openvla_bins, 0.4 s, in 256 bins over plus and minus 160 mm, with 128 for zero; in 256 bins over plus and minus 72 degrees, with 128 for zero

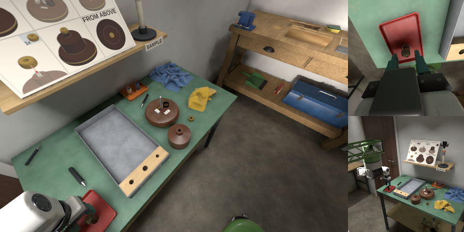R -291 328 441, 0 60 80, 62 -63 47, 46. Base. Head -40 53. Camera 633, 0 -60 -80

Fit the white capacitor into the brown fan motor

114 88 123 128 136 139 124 128 128 128 128 128
